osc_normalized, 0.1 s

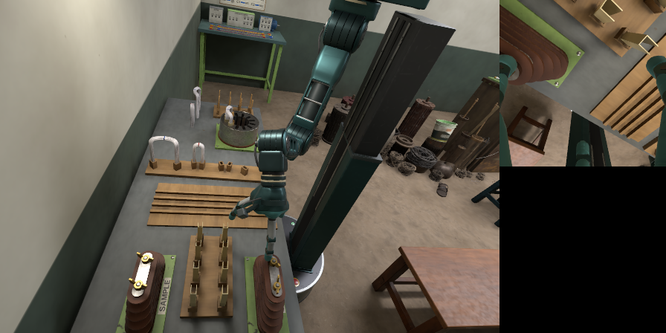R 224 425 144, 1 0 -100, 29 -96 0, 148, tips 0 -86 152, 73 42 152, -73 42 153. Base. Camera 298 848 699, -2 -77 -64, -98 -11 16

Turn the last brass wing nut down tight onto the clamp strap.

[-0.073, -0.010, 0.000, -0.003, -0.001, -0.163, -0.87, 0.000, 0.000, 0.000, 0.000, 0.000, 0.000, 0.000, 0.000, 0.000, 0.000, 0.000, 0.000]
